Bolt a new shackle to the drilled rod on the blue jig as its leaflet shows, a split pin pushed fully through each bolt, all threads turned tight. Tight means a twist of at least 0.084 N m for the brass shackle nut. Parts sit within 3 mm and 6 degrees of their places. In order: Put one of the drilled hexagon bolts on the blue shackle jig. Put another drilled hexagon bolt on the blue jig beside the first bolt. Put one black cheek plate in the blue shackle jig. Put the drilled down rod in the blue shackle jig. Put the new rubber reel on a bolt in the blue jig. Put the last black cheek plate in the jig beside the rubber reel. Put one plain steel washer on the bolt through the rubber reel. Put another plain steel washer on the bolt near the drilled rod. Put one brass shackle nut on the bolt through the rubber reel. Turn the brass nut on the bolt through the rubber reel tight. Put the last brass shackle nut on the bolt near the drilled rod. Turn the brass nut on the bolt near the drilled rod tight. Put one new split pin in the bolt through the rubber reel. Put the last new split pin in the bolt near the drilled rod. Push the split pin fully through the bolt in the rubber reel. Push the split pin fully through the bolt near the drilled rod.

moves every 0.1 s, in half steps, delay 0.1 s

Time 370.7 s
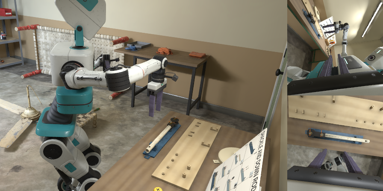C523 R521643539500600500452500412070e478579478 L451616628521500402499400499024e373656687

hold
hold
hold
hold
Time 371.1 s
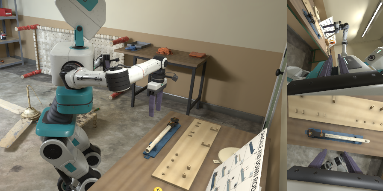C523 R521643539500600500452500412070e478579478 L451616628521500402499400499024e373656687

done
